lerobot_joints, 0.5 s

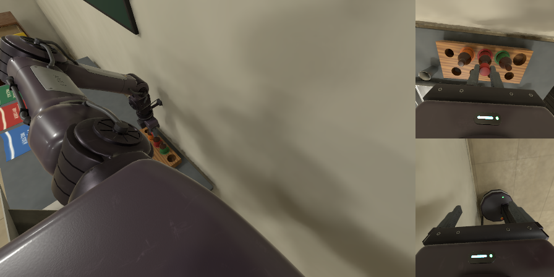R joints 41 131 -85 134 -44 -1 5, 155 -466 252, 0 0 -100, -100 0 0, 110. L joints 47 98 -91 85 -46 9 81, 249 623 142, 0 0 -100, 2 -100 0, 24. Torso joints 902. Base. Head 48 54. Camera 102 55 803, 40 43 -81, 74 -67 0
{"right_j1.pos": 40.5, "right_j2.pos": 130.5, "right_j3.pos": -85.1, "right_j4.pos": 134.3, "right_j5.pos": -44.2, "right_j6.pos": -0.7, "right_j7.pos": 5.1, "right_grip.pos": 100, "left_j1.pos": 47.1, "left_j2.pos": 97.9, "left_j3.pos": -91.5, "left_j4.pos": 84.7, "left_j5.pos": -46.2, "left_j6.pos": 8.9, "left_j7.pos": 81.2, "left_grip.pos": 22, "t1.pos": 901.6, "forward.pos": 0.0, "left.pos": 0.0, "turn_left.pos": 0.0, "pan.pos": 47.6, "tilt.pos": 53.9}

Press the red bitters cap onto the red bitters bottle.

{"right_j1.pos": 40.5, "right_j2.pos": 130.5, "right_j3.pos": -85.1, "right_j4.pos": 134.3, "right_j5.pos": -44.2, "right_j6.pos": -0.7, "right_j7.pos": 5.1, "right_grip.pos": 100, "left_j1.pos": 46.9, "left_j2.pos": 97.4, "left_j3.pos": -91.6, "left_j4.pos": 84.2, "left_j5.pos": -45.9, "left_j6.pos": 8.9, "left_j7.pos": 80.8, "left_grip.pos": 0, "t1.pos": 901.5, "forward.pos": 0.0, "left.pos": 0.0, "turn_left.pos": 0.0, "pan.pos": 47.6, "tilt.pos": 53.9}
